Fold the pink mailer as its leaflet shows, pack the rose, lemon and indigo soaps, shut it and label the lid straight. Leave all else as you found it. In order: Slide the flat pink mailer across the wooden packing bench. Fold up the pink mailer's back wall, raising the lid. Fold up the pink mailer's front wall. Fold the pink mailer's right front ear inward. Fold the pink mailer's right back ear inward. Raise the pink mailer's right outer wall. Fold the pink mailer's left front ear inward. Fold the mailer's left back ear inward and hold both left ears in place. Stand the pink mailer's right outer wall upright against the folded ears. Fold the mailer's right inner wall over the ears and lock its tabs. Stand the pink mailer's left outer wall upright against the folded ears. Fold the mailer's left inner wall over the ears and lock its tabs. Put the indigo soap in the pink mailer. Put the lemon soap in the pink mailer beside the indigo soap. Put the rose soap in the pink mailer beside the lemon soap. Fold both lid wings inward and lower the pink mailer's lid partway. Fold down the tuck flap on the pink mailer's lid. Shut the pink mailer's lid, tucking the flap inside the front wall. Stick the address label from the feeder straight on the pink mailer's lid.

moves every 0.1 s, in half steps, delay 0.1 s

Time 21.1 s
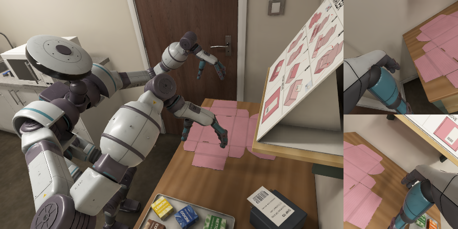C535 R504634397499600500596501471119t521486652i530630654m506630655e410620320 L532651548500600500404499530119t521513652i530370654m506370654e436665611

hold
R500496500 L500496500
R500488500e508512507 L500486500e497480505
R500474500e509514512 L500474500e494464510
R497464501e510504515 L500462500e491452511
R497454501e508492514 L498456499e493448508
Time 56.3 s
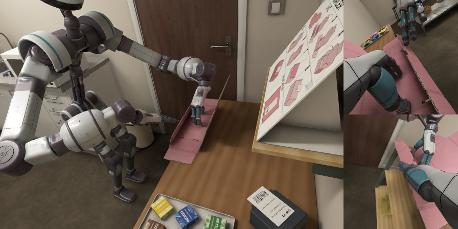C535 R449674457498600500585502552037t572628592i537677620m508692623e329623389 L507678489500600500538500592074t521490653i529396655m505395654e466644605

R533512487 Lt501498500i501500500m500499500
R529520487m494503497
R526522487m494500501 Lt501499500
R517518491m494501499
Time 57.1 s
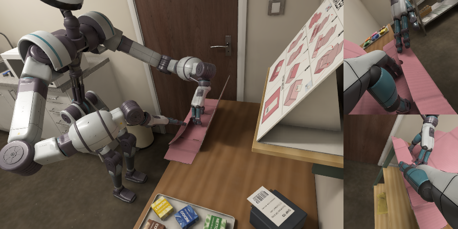C535 R456676454497600498585504553037t572628592i537677620m508693621e335626391 L507678489500600500538500592075t521490653i529395654m506395654e466644605

Rm492496504 Lt501500500
hold
Rm491496505
Rm491496504
Rm491495505
Rm491494506
Rm491495506
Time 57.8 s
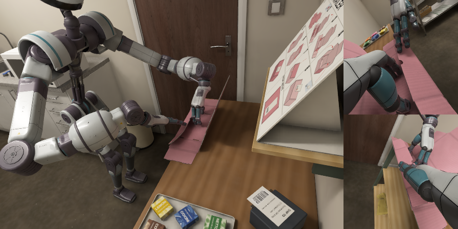C535 R456676454497600499585503553037t572628592i537677620m507692622e335626391 L507678489501600500538500592075t521490653i529395654m506395654e466644605

hold
Rm491494507
Rm491493508
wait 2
Rm491494507
hold
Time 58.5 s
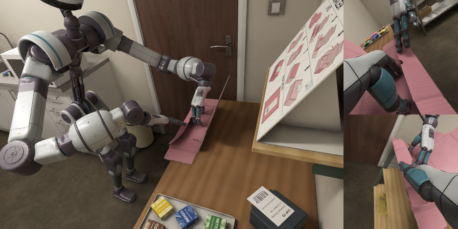C535 R456676455497600499585503553036t572628592i537677620m507691624e335626391 L507678489501600500538500592075t521490653i529395654m506395654e466644605

Rm490495506
Rm491493506
Rm491493507
Rm491492507
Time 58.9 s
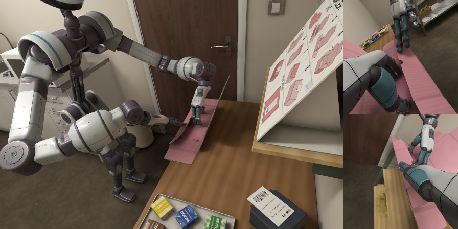C535 R456676455497600499585503553035t572628592i537677620m506690626e335626391 L507678489501600500538500592075t521490653i529395654m506395654e466644605

Rm491494506
Rm491495503
Rm492496503
Rm492496502
Rm492497501
Rm492498500
Rm492499498
Rm492500497
Rm492500497
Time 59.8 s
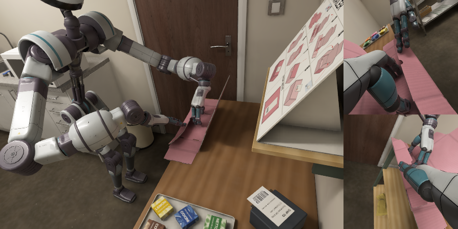C535 R456676455498600499585503553036t572628592i537677620m506690626e335626391 L507678489501600500538500592075t521490653i529395654m506395654e466644605

R503510495m492498499
R494496499498504508500m493494504
R479486504m493496503
R464490509503504499500m495497504e468480488
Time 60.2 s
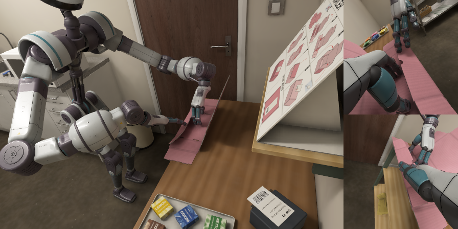C535 R455676455497600498584504553036t572628592i537677620m504691620e335625390 L507678489500600500538500592075t521490653i529395654m506395654e466644605

R455504518508504491500m497499503 L499522502
R451518520511502485500m498498503
R455528522511500485500m499498503
R461536519511500485500
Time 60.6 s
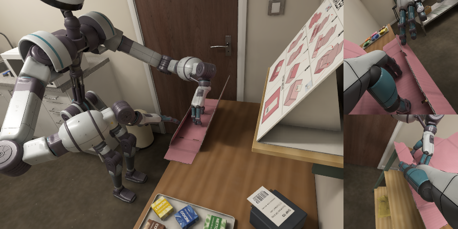C535 R447675458503600502585497552035t572628592i537677620m499689624e324622388 L507678489500600500538500592075t521490653i530395654m506395654e466644605

R466542519511500485500m503500502
R469546517509500484500m506501500
R469544514508500486500m507501500
R448514509505500491500m504501499
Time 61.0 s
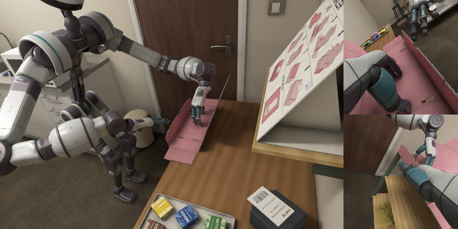C535 R440682462514599509584483552035t572628592i537677620m502688626e312620389 L507678489500600500538500592075t521490653i530395654m506395654e466644605

R427476501
R436450471500498500500
R462444438502494501500
R489444412502492501500
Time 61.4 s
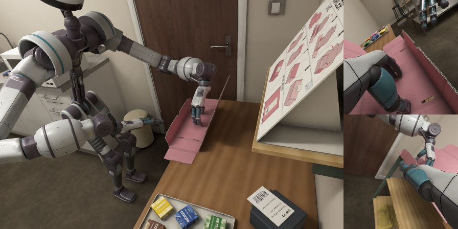C535 R427679462518598511583479552035t572628592i537677620m506689625e300608387 L507678489500600500538500592075t521490653i530395654m506395654e466644605

R504448403501492503500
R509450401501492503500
R511452407501492503500
R508470440
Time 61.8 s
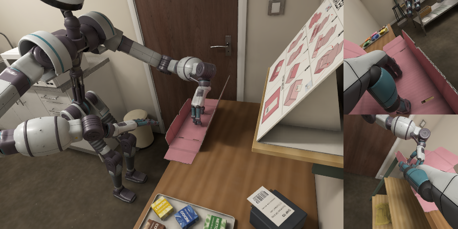C535 R426668444517598513580479556035t572628592i537677620m506689625e296590383 L507678489500600500538500592075t521490653i530395654m506395654e466644605

R504490477
R504502498500500500500
hold
hold
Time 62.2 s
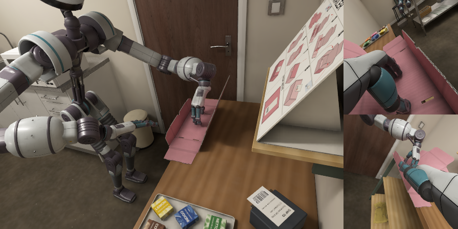C535 R427664436517598513579479558035t572628592i537677620m506689625e295586382 L507678489500600500538500592075t521490653i530395654m506395654e466644605

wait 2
R503504499
hold
R503504499
hold
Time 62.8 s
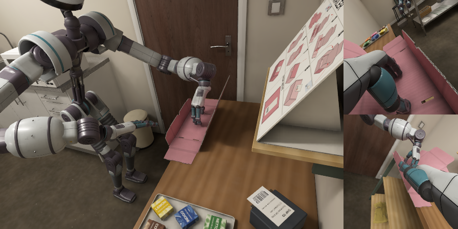C535 R427664436517598513579479558035t572628592i537677620m506689625e295586382 L507678489500600500538500592075t521490653i530395654m506395654e466644605

hold
Rt505498500i500499500
Rt529474511i498495504m500496503
Rt536434531i495493505m500487506
Rt511395546i494487508m500478506
Rt457376538i495490506m500479502
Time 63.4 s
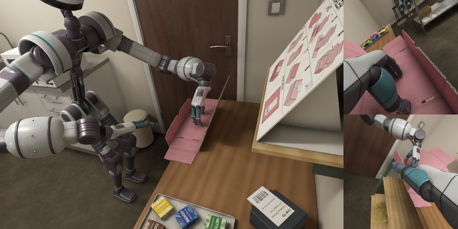C535 R427664436517598513579479558055t599603604i535673623m506684629e295586382 L507678489500600500538500592075t521490653i530395654m506395654e466644605

Rt416390510i497491505m500489499
Rt433434494i499496502m500494499
Rt463469487
Rt488488492
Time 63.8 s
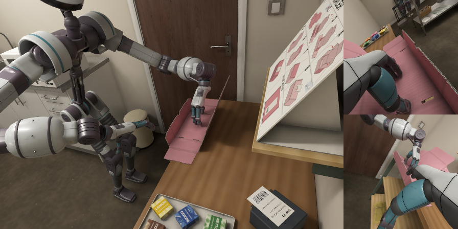C535 R427664436517598513579479558119t534467639i530660630m506663632e295586382 L507678489500600500538500592075t521490653i530395654m506395654e466644605

Rt494495494
hold
R510508503494498499500t499504501i500496504m500495504
R522520513480494495500t500507506i500492507m500492507
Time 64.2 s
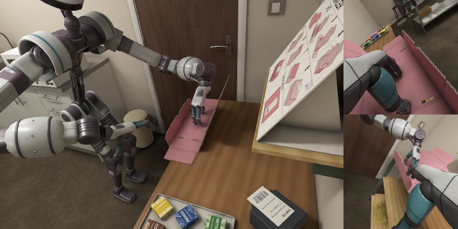C535 R427664436517598513579479558119t522456631i530660631m506661632e295586382 L507678489500600500538500592075t521490653i530395654m506395654e466644605

R533528519469492493500t500510509i500490509m500489509
R538528522466492491500t500512509i500489509m500489509
R538528522466494491500t500512508i500489509m500489509
R536530521466494491500t500509506i500489509m500489509
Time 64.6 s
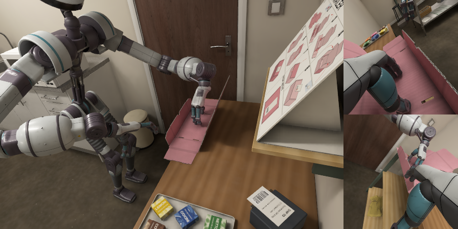C535 R432669439521598496575487565119t522465639i530650640m506650641e300595383 L507678489500600500538500592075t521490653i530395654m506395654e466644605

R536530521466492491500i500489508m500489508
R536530521464492490500t500503502i500488507m500489507
R540522507472494493500t500502501i500493504m500494503
R543512481t500503502i500494503m500494502
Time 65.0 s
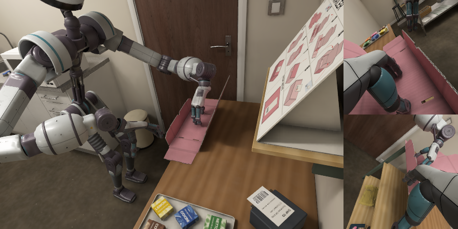C535 R440675442527593474571499570119t522475646i530636650m506636652e308609385 L507678489500600500538500592075t521490653i530395654m506395654e466644605

R554504464t500506503e535512500
R560504468500500500500t500509505e543514502
R568502479502498501500t500504502i500496502m500498501
R570502488502496504500t500514503i500489503m499495501
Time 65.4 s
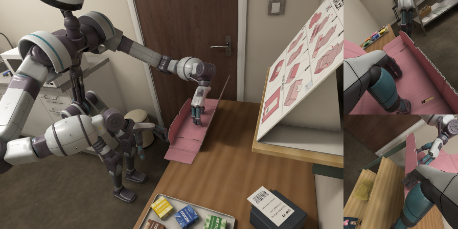C535 R450676437529591469570502571119t522481649i530630653m506630654e316615386 L507678489500600500538500592075t521490653i530395654m506395654e466644605

R570504492508492510500t500501500i500501500m499501500
R570502495513486517500t500500501m499503500
R571502502517484522500i500509497m499506499
R569502513519484523500m499504499
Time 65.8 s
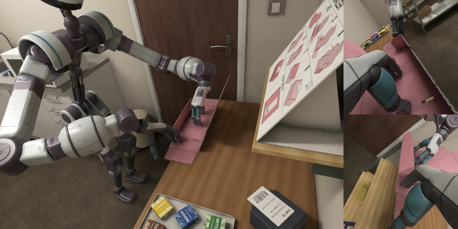C535 R463676436525594476565502576119t522487651i530626655m506628655e330619387 L507678489500600500538500592075t521490653i530395654m506395654e466644605

R558502520520486526500m499503499
R545502522519488527500
R531502525519490527500
R521504535517492526500m500501500
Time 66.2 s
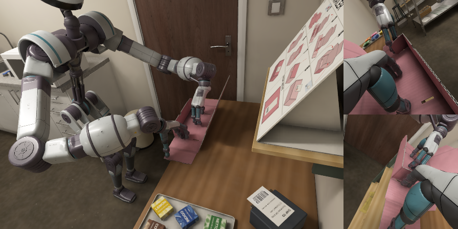C535 R474677440510599491556502583119t522486652i530625655m505632654e349623391 L507678489500600500538500592075t521490653i530395654m506395654e466643605

R508502546515496522500i500506498m500499500
R491502555509498517500i501507498m501498501
R485500545504500509500i501508497
R491500523502500504500i501507498
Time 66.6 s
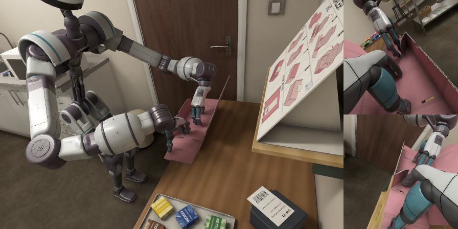C535 R475677449495600501553502585119t522486652i529626655m505631654e360625395 L507678489500600500538500592075t521490653i530395654m506395654e466643605

Ri501505498
R501502498
hold
hold
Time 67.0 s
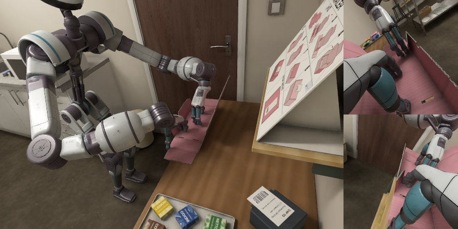C535 R473677452493600502553502585119t522486652i530632652m506630655e360626395 L507678489500600500538500592075t521490653i530395654m506395654e466644605

R503502499
Ri500499501
hold
Ri500498501
Ri500498501
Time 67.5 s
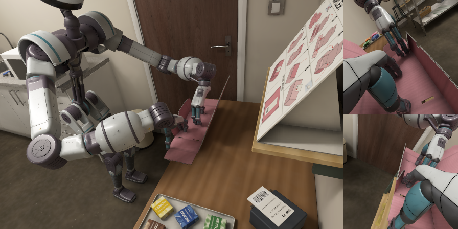C535 R473677452493600502553502585119t522486652i530631653m506630655e360626395 L507678489500600500538500592075t521490653i530395654m506395654e466644605

hold
hold
R514502469496500495500
R523504441491500488500
R511502437486502480500
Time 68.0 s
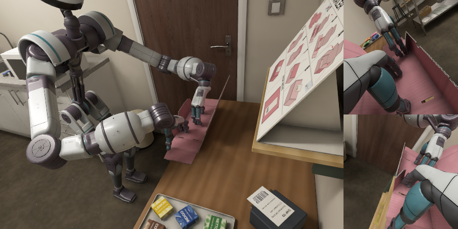C535 R475677449496600500553502585119t522486652i530630653m506630655e360626395 L507678489500600500538500592075t521490653i530395654m506395654e466644605

R490502454483506474500e438484475
R472500465481510470500
R461502472479514469500
R445502479479516472500
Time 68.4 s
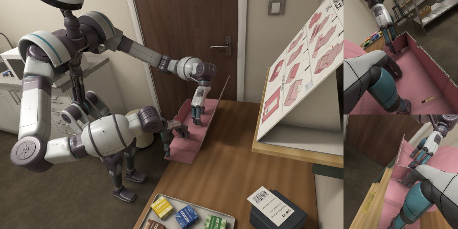C535 R473676439513598488558502582119t522486652i530630653m506630655e349623391 L507678489500600500538500592075t521490653i530395654m506395654e466644605

R438500482483516478500
R466498466499516495500
R506498446513516513500
R533500431524516523500
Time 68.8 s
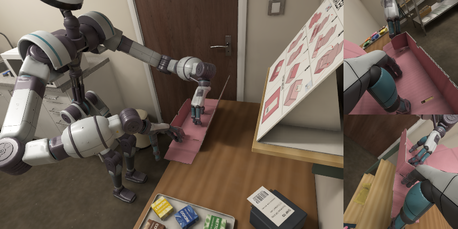C535 R464676433521595479567501574119t522486652i530630653m506630655e331619387 L507678489501600500538500592075t520490653i530395654m506395654e466644605

R539500433526516527500
R542498432527516525500
R547498432525516524500
R561500431524514523500
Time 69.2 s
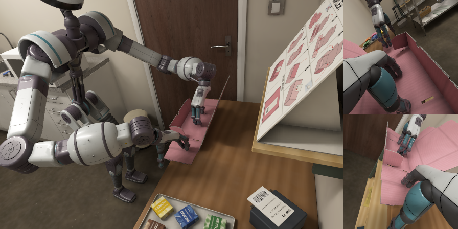C535 R471675420503600496575501566119t522486652i530630653m506630655e340619387 L507678489500600500538500592075t521490653i530395654m506395654e466644605

R580502435522514522500e603504521
R597504453519510518500e622502530
R606504477519506516500
R601508518517502515500
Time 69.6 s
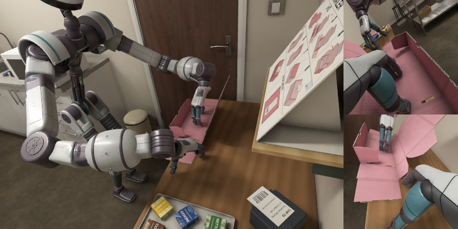C535 R487675409488599513580502561119t522486652i530630653m506630655e360620392 L507678489500600500538500592075t521490653i530395654m506395654e466644605

R581508548515498514500
R529508542508498510500
R475504518502498504500
R445502503500496500500
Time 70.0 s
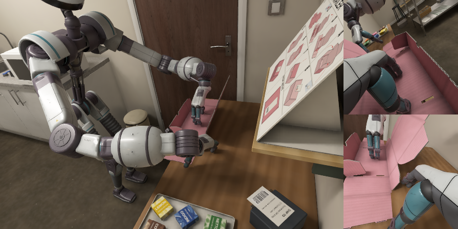C535 R498676416480595522579503561119t522486652i530630653m506630655e381621401 L507678489500600500539500592075t521490653i530394654m506394654e466644605

R442502512500492500500
R451502524502490501500e453502482
R459504538502488501500e464502486
R473504547502486501500
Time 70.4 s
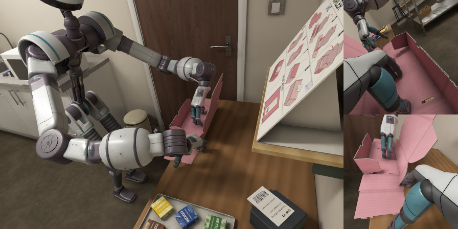C535 R486676420479596521576502565119t522486652i530630653m506630655e370622397 L507678489500600500538500592075t521490653i530395654m506395654e466644605

R486504552500480500500
R499502553497474498500
R506502552494468494500
R506504550491470488500i501500500
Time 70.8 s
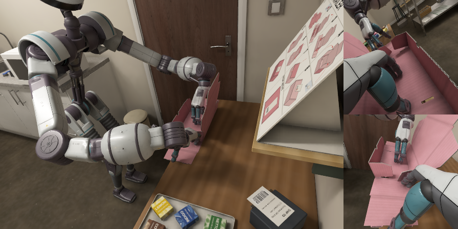C535 R483676430478596516565502576119t522486652i529629654m506630655e369623397 L507678489500600500538500592075t521490653i530395654m506395654e466644605

R504506549489474484500
R511504548488484481500
R528504547488492481500m500502499
R543504537491496488500
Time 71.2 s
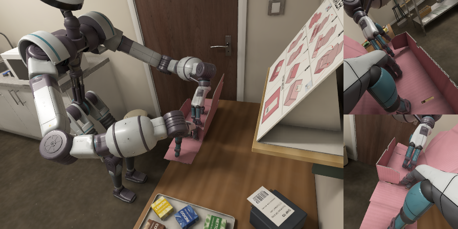C535 R485676439488599505553502585119t522486652i530629654m506629655e371625398 L507678489500600500538500592075t521490653i530395654m506395654e466644605

R551502523495498493500e538496515
R538502511
Rm500501500
R503502499
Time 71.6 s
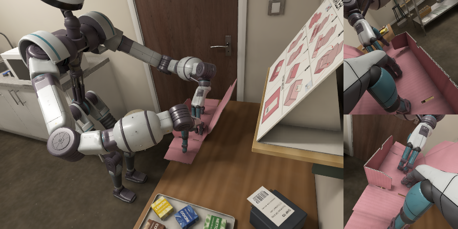C535 R493677444493600502552502585119t522486652i530629654m506630654e377625401 L507678489500600500538500592075t521490653i530395654m506395654e466644605

Rm499502500
hold
hold
hold
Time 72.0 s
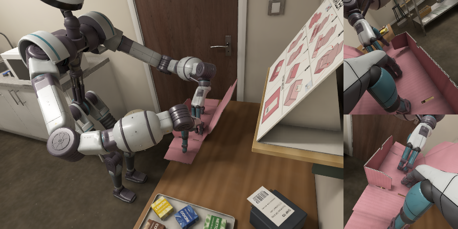C535 R493677444493600502552502585119t522486652i530629654m506631654e377625401 L507678489500600500538500592075t521490653i530395654m506395654e466644605

hold
hold
R498458496500502500500t500496498i500504498m500505497
R489416491501504498500t499491496i500508496m500509495
R474404485504514493500t499489494i500510494m500512492
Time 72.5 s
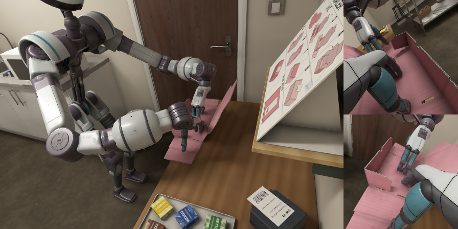C535 R492671443493600502553502585119t522485651i530631653m506634653e377624400 L507678489500600500538500592075t521490653i530395654m506395654e466644605

R455432485510524487500
R446460485512530484500m500502498
R446482485513532482500t503499499m500498501
R450496487513532482500t503500500m500497502
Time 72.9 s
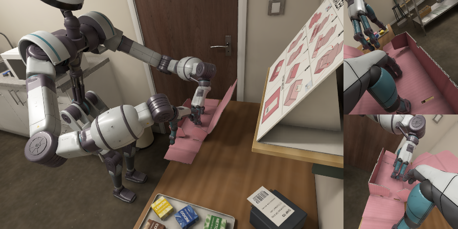C535 R484658441503600507566492575119t521475646i530640647m506643647e362621393 L507678489500600500538500592075t521490653i530395654m506395654e466644605

R452500488514532480500t500501500e383496478
R455502490513532482500e388490481
R458504492513534482500
R464504495511534481500
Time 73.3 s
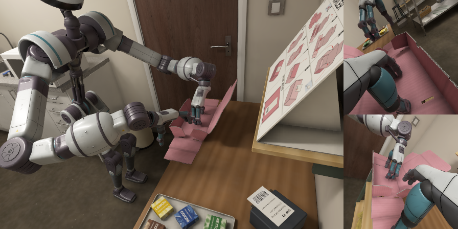C535 R475657439519597513579477557119t522476646i530640647m506640648e339620388 L507678489500600500538500592075t521490653i530395654m506395654e466644605

R471504494510534483500
R475504495508534482500
R479504497508534482500
R481504501507534483500
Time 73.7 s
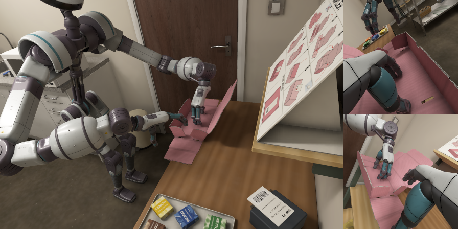C535 R469657438535593513587463534119t522476646i530640647m506640648e322619387 L507678489500600500538500592075t521490653i530395654m506395654e466644605

R485504503507534483500
R487504502507534483500
R488504500507534483500
R491504499506536485500
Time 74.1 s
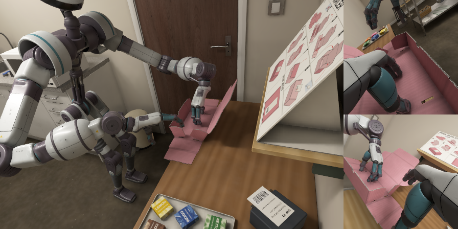C535 R466657438548587509587451510119t522476646i530640647m506640648e310628394 L507678489500600500538500592075t521490653i530395654m506395654e466644605

R495506501506536485500
R496508502505538484500
R496508502505538484500
R496508502506538485500
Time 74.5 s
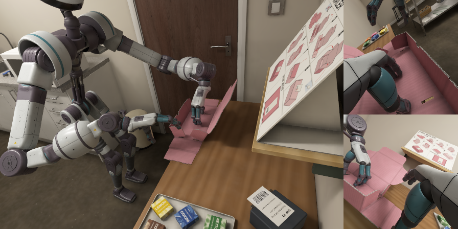C535 R464657438559581500580442486119t522476646i530640647m506640648e303650413 L507678489500600500538500592075t521490653i530395654m506395654e466644605

R496510502506538485500
R498512503506538485500
R500516504505536484500
R501520503506536485500
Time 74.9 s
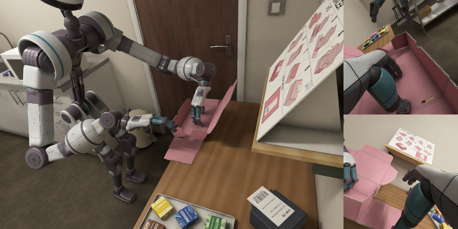C535 R463657438566574488567435464119t522476646i530640647m506640648e302672443 L507678489500600500538500592075t521490653i530395654m506395654e466644605

R501524503506538485500
R505534503507538483500e532546690
R509552505506534482500e527526671
R513580501505524484500e512512625
